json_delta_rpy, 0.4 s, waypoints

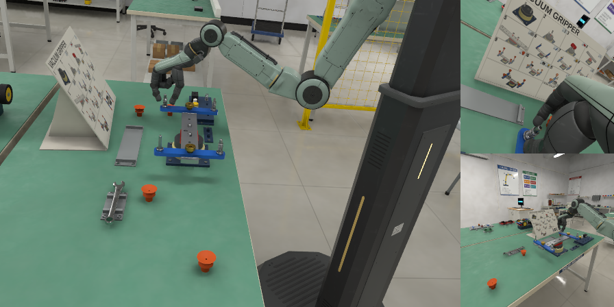R 483 426 928, 2 4 -100, 73 68 4, 13, tips 19 34 149, 20 79 150, 8 52 83, -13 49 76. Base. Camera -626 1004 1432, 69 -54 -48, -56 -82 11

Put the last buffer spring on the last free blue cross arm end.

{"arm": {"position": {"x": 0.0, "y": 0.1, "z": 13.3}, "grip": 0.10, "thumb": {"thumb_x": 0.1, "thumb_y": -0.4, "thumb_z": 0.0}, "index": {"index_x": -0.6, "index_y": -1.1, "index_z": 0.0}, "middle": {"middle_x": 0.0, "middle_y": -1.1, "middle_z": 5.5}, "ring": {"ring_x": 0.0, "ring_y": -0.7, "ring_z": 3.2}}, "base": {"forward": -0.1, "left": 0.0, "turn_left": 0.0}}
